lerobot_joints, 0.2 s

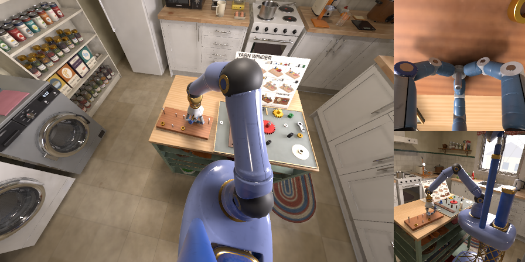R joints -25 39 10 101 -11 41 -15, 461 250 29, 0 -2 -100, 57 82 -2, 16, tips 0 -16 132, 14 8 132, -13 8 132. Torso joints 585. Base. Camera 5 163 712, 49 9 -87, 18 -98 0
{"j1.pos": -25.2, "j2.pos": 39.1, "j3.pos": 9.5, "j4.pos": 101.2, "j5.pos": -10.5, "j6.pos": 41.2, "j7.pos": -14.6, "grip.pos": 11, "thumb_x.pos": 0.0, "thumb_y.pos": -16.4, "thumb_z.pos": 131.8, "index_x.pos": 13.9, "index_y.pos": 7.9, "index_z.pos": 132.2, "middle_x.pos": -12.9, "middle_y.pos": 7.9, "middle_z.pos": 132.4, "t1.pos": 584.7, "forward.pos": 0.0, "left.pos": 0.0, "turn_left.pos": 0.0}

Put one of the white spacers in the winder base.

{"j1.pos": -25.1, "j2.pos": 39.1, "j3.pos": 9.5, "j4.pos": 101.2, "j5.pos": -10.5, "j6.pos": 41.2, "j7.pos": -14.6, "grip.pos": 1, "thumb_x.pos": 0.0, "thumb_y.pos": -17.4, "thumb_z.pos": 131.8, "index_x.pos": 13.9, "index_y.pos": 7.9, "index_z.pos": 133.2, "middle_x.pos": -12.9, "middle_y.pos": 8.9, "middle_z.pos": 132.4, "t1.pos": 584.7, "forward.pos": 0.0, "left.pos": 0.1, "turn_left.pos": 0.0}
